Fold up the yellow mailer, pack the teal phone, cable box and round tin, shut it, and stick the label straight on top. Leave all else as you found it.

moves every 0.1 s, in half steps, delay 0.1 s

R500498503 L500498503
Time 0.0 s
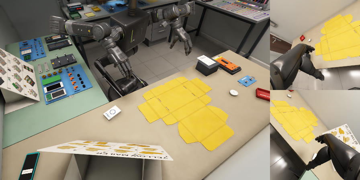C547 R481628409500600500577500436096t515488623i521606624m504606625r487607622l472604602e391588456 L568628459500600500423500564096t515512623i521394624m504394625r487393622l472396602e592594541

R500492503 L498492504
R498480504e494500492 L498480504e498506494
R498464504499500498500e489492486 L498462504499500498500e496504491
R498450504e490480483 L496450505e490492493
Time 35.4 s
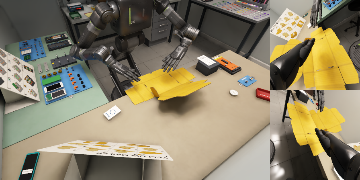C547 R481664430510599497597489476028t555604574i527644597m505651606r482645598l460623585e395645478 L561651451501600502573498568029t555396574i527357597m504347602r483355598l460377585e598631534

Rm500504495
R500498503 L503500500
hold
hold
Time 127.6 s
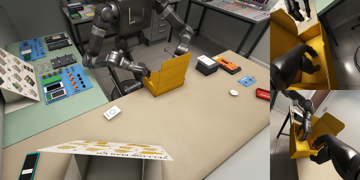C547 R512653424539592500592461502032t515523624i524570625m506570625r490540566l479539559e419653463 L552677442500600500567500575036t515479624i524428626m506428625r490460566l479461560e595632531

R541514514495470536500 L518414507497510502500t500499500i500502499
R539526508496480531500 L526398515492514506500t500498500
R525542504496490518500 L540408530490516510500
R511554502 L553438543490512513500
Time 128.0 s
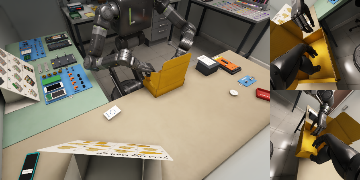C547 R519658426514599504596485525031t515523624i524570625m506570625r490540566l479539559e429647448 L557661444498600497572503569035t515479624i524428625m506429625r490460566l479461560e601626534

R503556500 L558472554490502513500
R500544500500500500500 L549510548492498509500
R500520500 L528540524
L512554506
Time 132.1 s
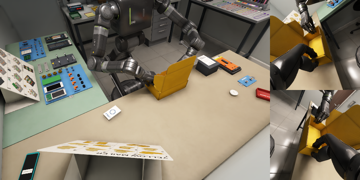C547 R524667418513599504595487528006t515535624i524554624m506558625r490542556l478542551e437647445 L573666446490599491571513569005t515463623i523444624m506441625r490457556l478458551e603628540

R527498457499496498500 L523500465499496498500
R522500466m500492496 L518500471497496500500t505479491i498508497
R515502476 L514502479t505480492i498507497
R509502488t502511497i499497499 L507502490t505481493m500512495
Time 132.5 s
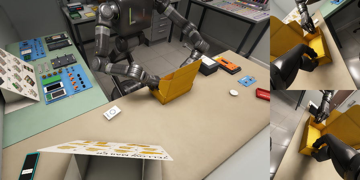C547 R529667410513599505594486530006t515535624i523554625m506558626r490543556l478542551e442644442 L577667440490599491570513570005t514463623i523445624m505441625r490457556l478458551e601628536

Rt502510497m499493497 L502500496499498498500t505482493m500511495
Ri499498499
Rt502509497m499494497 L500498503500498500500t505483494i499506498
Lt505484494
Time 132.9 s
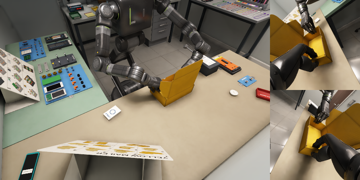C547 R530668408513599504594486530006t515535624i523554625m506558625r490543556l478542551e444644441 L578667438491599490569514571005t514463623i523445624m506441625r490457556l478458551e600627534

Rm500494498 Lt505485495i499505498m500510496
Rt501504499i500499500m500497499 L500498503500500500500t502492498i500503499m500505498
Rt500500501i500501500m499500500 Lt499500500i500500499m499500500
Rt500499500m500501500 Lt500501500i500499500m499499500
Rt500499500i500502500m500502500 Lt500501500i500498500m500498500
Rt500498499i500502500m500502499 Lt501502499i500498500m500498499
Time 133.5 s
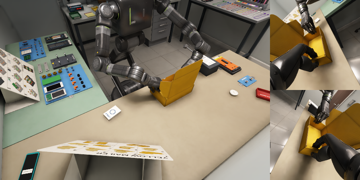C547 R530668408513599504594486530010t514533624i523556625m506560626r490543556l478542551e444644441 L578667438490599490569514571009t514465624i523443624m506440626r490457556l478458551e601627534

Rt500497500i500503500m500503500 Lt501503500i500497500m500497500
Rt500491500i500511501m500509500r500499502l500499501 Lt501510500i500490501m500491500r500501504l501502502
Rt501486501i501517501m500513500r500498506l501498505 Lt500515501i500484501m500487500l500502505
Rt501483500i501520500m500517499r500499504l500499504 L498498501t500518501i501481501m500483500r500503504l501502505
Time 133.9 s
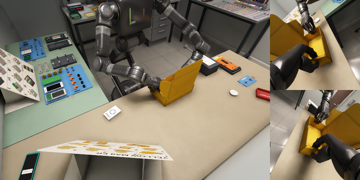C547 R530668408513599504594486530023t514527624i523563625m506566626r490542557l478541552e444644441 L578667438490599490569514571022t515471623i523436625m506433625r490458558l479460552e601628535

Rt500482500i500519500m500517500r500499503l501498504 Lt500519501i501481500m500483500r500501505l500501502
Rt500482500i500518500m500518500r500498504l501498503 Lt500519500i500481500m500482500r500501505l500500502
Rt500483500i500517500m500516500l501499503 Lt500517500i500484500m500485500r500499503l500500502
Rt500490500r500499503 Lm500490500r500500502
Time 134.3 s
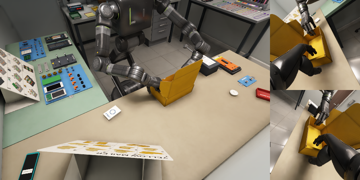C547 R530668408513599504594486530068t515505625i524588626m506588626r490540563l479538557e444644441 L578667438490599490569514571069t515495625i524411625m506411625r490460564l478461557e600628534

Rr500500502 Ll501500502
Ri500501500l500500501 Lr500500501
Rr500501501l500500501 Ll500500502
R498484501 L500484503l500500501
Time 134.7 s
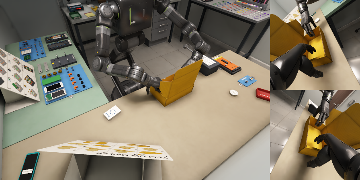C547 R530668408513599504594486530083t515498625i524596625m506596625r490539565l479539559e444644441 L578667438490599490569514571084t515503624i524405625m506404625r490460566l479461559e600628534

R500462503 L500462503
R494444505500504500500 L500444510500496500500
R483438508500510500500e489494496 L502438519498488501500
R467434510499524498500 L507436535498476501500
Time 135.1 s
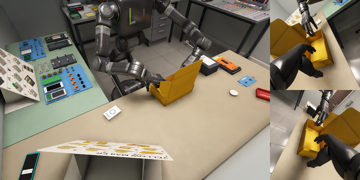C547 R529660408513599504595486528083t515498625i524596625m506596625r490540566l479539559e444642440 L578659439491599490568514572084t515503624i524405625m506404625r490460566l479461560e602625535

R451430515500538497500 L509430551497462502500
R445434517501542494500 L511434557497458502500
R449444516502538496500 L507444552497460502500
R468464511500526497500 L505462534498474501500
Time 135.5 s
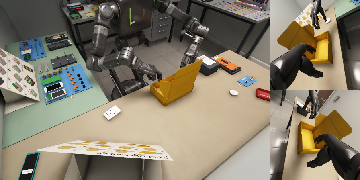C547 R518645411517599499599483500083t515498625i524596625m506596625r490540566l479539559e431643443 L580644450493599485544517588084t515503624i524405625m506404625r490460566l479461560e610621551

R488484504500512500500 L502484513498488501500
hold
hold
R494498502500502500500m500499500 L504498502503498500500
